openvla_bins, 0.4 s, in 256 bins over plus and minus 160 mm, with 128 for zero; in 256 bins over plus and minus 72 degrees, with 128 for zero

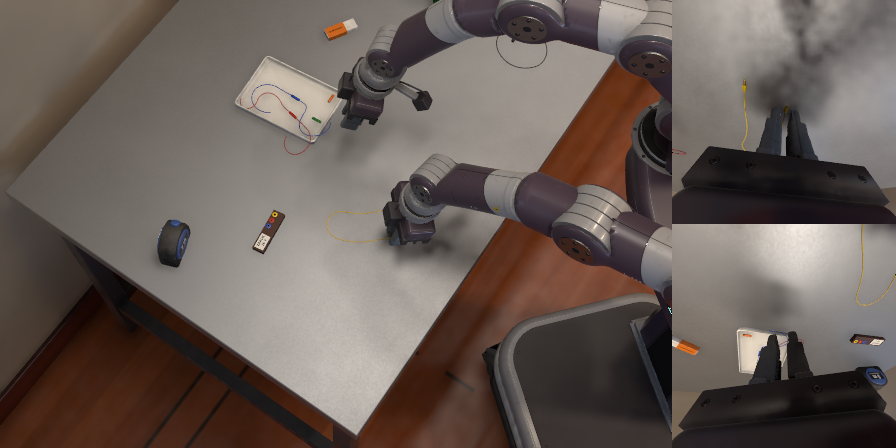R 25 -184 1704, -26 35 90, -11 91 -39, 14. L 106 17 1705, -21 38 90, 16 92 -35, 13. Camera 1590, 0 -39 -92

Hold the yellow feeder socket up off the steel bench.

173 146 113 129 129 111 47 128 128 128 128 128 128 34
